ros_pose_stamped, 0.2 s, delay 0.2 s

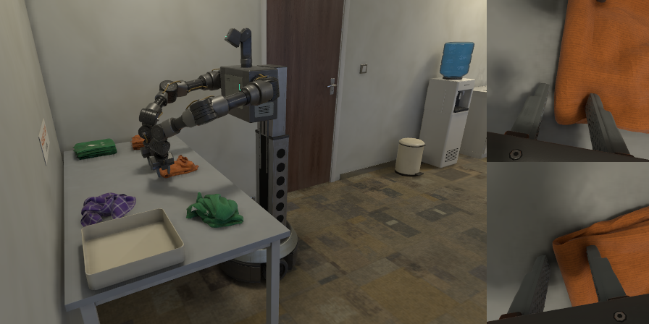R 589 -73 801, -12 -1 -99, -99 0 12, 40. L 581 55 804, -12 -47 -88, -99 2 12, 41. Base. Camera 933 1635 1454, -43 -83 -36, -88 47 -2
right_pose: {position: {x: 0.5891, y: -0.0731, z: 0.8008}, orientation: {x: 0.706, y: -0.705, z: -0.041, w: 0.046}}
right_gripper: {position: 0.0403}
left_pose: {position: {x: 0.5813, y: 0.0555, z: 0.8039}, orientation: {x: 0.688, y: -0.681, z: 0.128, w: 0.214}}
left_gripper: {position: 0.0406}
base: {forward: 0.0000, left: 0.0000, turn_left: 0.000}

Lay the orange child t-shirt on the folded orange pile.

right_pose: {position: {x: 0.5880, y: -0.0736, z: 0.7967}, orientation: {x: 0.706, y: -0.705, z: -0.041, w: 0.046}}
right_gripper: {position: 0.0363}
left_pose: {position: {x: 0.5798, y: 0.0537, z: 0.7987}, orientation: {x: 0.689, y: -0.681, z: 0.128, w: 0.213}}
left_gripper: {position: 0.0366}
base: {forward: 0.0001, left: 0.0000, turn_left: 0.000}
